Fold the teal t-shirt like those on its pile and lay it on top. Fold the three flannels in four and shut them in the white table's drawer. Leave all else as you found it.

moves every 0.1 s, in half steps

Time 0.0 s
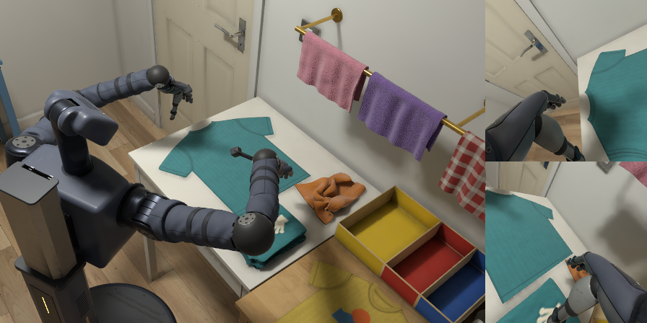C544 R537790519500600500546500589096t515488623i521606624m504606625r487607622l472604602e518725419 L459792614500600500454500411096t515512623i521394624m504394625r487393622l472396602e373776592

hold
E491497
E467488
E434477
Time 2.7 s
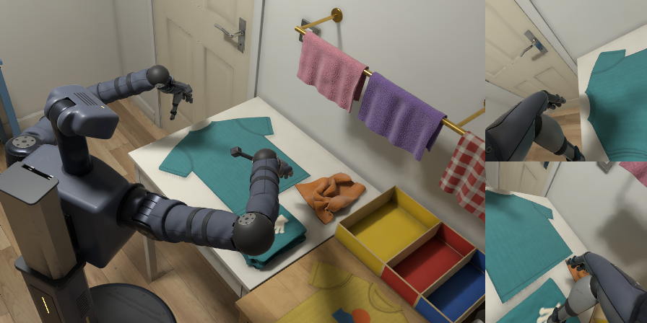C544 R537790519500600500546500589096t515488623i521606624m504606625r487607622l472604602e518725419 L459792614500600500454500411096t515512623i521394624m504394625r487393622l472396602e373776592

E679500
E677500
E671500
E659500
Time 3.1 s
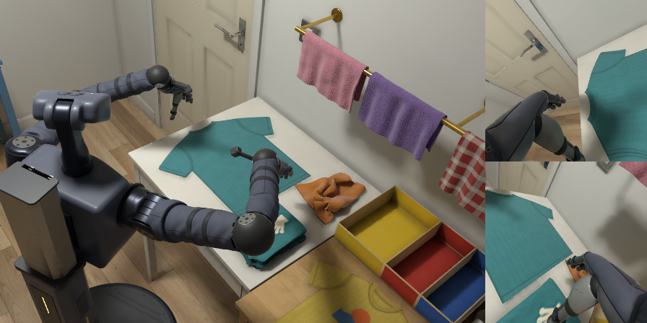C544 R537790519500600500546500589096t515488623i521606624m504606625r487607622l472604602e518725419 L459792614500600500454500411096t515512623i521394624m504394625r487393622l472396602e373776592

E644500
E625500
E602500
E577500
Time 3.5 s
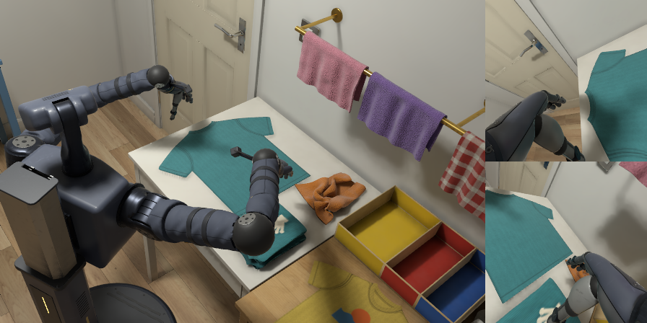C544 R537790519500600500546500589096t515488623i521606624m504606625r487607622l472604602e518725419 L459792614500600500454500411096t515512623i521394624m504394625r487393622l472396602e373776592

E550500
hold
hold
hold
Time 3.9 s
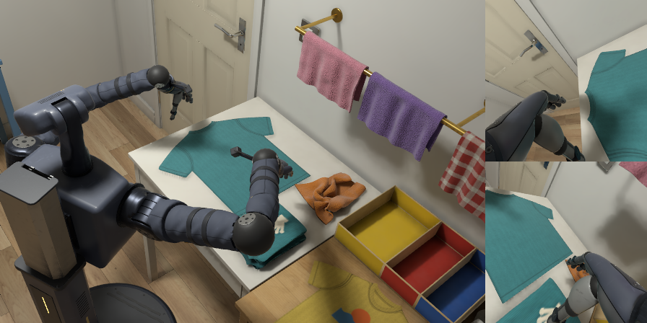C544 R537790519500600500546500589096t515488623i521606624m504606625r487607622l472604602e518725419 L459792614500600500454500411096t515512623i521394624m504394625r487393622l472396602e373776592

hold
hold
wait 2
B500500496
B500500485
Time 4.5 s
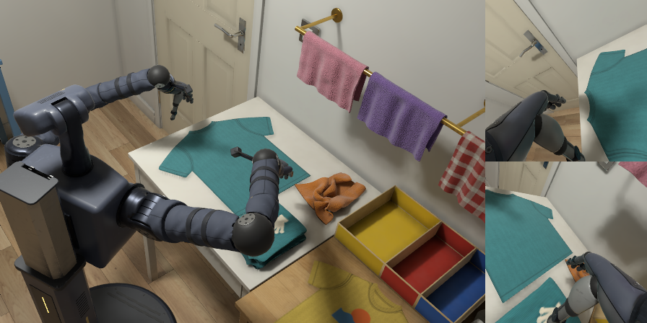C544 R538790518500600500547500589096t515488623i521606624m504606625r487607622l472604602e518725419 L460792613500600500454500411096t515512623i521394624m504394625r487393622l472396602e374776592

B500500469
R501500496 L503500497 B500500454
L504498496 B500500442
B500500434
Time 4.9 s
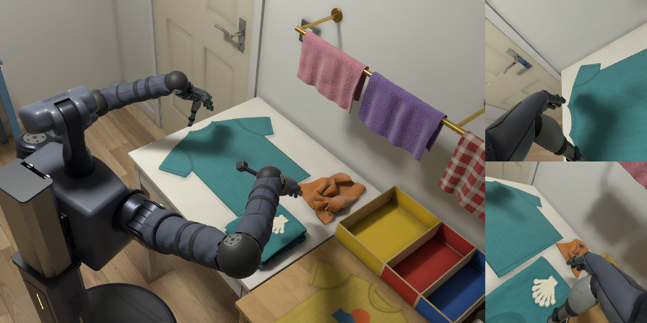C544 R543790497500600500559500581096t515488623i521606624m504606625r487607622l472604602e510725404 L481792603500600500441500419096t515512623i521394624m504394625r487393622l472396602e389776594

R500500497 L501500498 B500500431
B500500432
B500500436
B500500445
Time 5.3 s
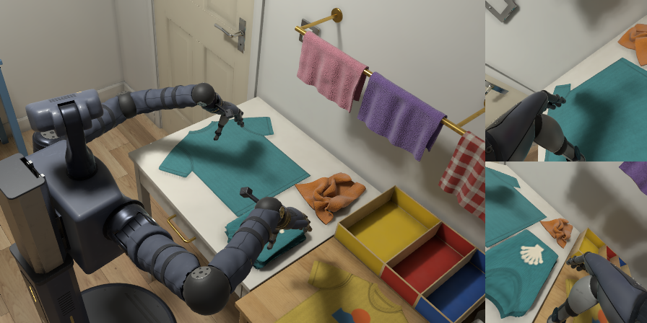C544 R546790467500600500574500567096t515488623i521606624m504606625r487607622l472604602e494725383 L506792584500600500426500432096t515512623i521394624m504394625r487393622l472396602e415776594

R499498502 B500500458
L498500504 B500500473
R500500504
R500500506 L496500505
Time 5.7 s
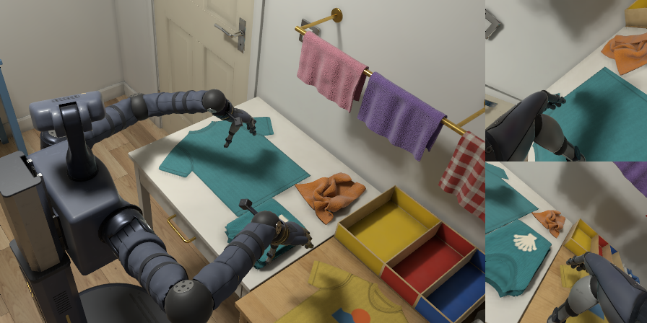C544 R545790458500600500578500562096t515488623i521606624m504606625r487607622l472604602e486725374 L513792576500600500422500438096t515512623i521394624m504394625r487393622l472396602e426775592

hold
hold
hold
R501500498
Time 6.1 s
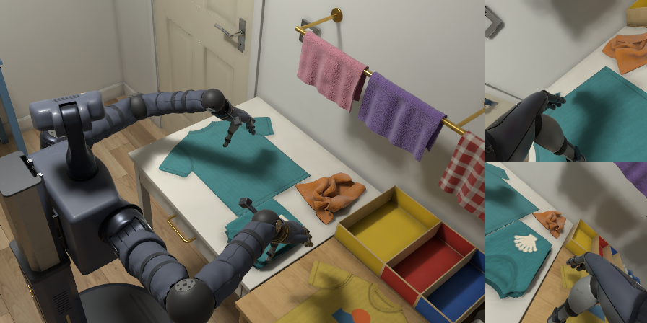C544 R545790459500600500578500562096t515488623i521606624m504606625r487607622l472604602e487725375 L513792577500600500422500437096t515512623i521394624m504394625r487393622l472396602e425776592

hold
hold
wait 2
Re502494501 Le498498499
R500502500e504490502 L500502500e497494501
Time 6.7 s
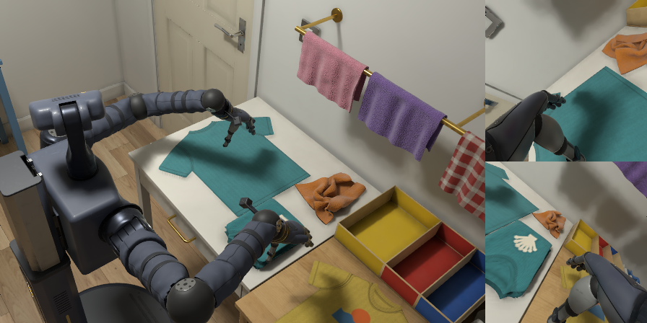C544 R545790459500600500578500562096t515488623i521606624m504606625r487607622l472604602e487725375 L513792577500600500422500437096t515512623i521394624m504394625r487393622l472396602e425775592

Re506486500 Le496492500
Re506484500 Le496492500
Re508480501 Le496488500
Re510478502 Le493488501
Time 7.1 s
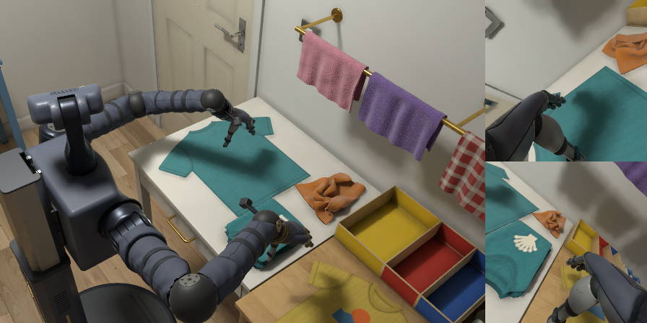C544 R545790459500600500578500562096t515488623i521606624m504606625r487607622l472604602e488722375 L513793577500600500422500437096t515512623i521394624m504394625r487393622l472396602e424773592

Re510476502 Le493484501
Re513476501 Le494484500
Re515476500 Le492482499
Re517476501 Le492480499
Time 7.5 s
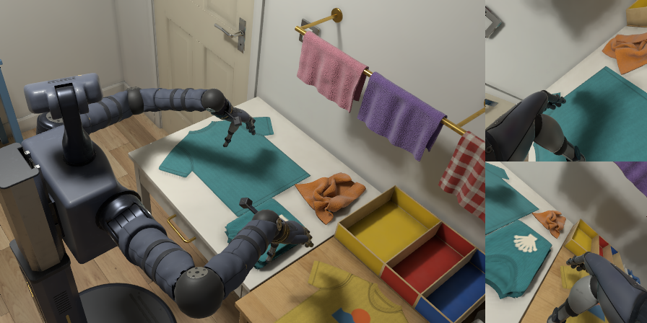C544 R545790458500600500578500562096t515488623i521606624m504606625r487607622l472604602e491716375 L513793577500600500422500437096t515512623i521394624m504394625r487393622l472396602e423770592

Re517478501 Le492480499
Re515482500 Le492480499
Re515486500 Le492480499
Re514488497 Le492480499
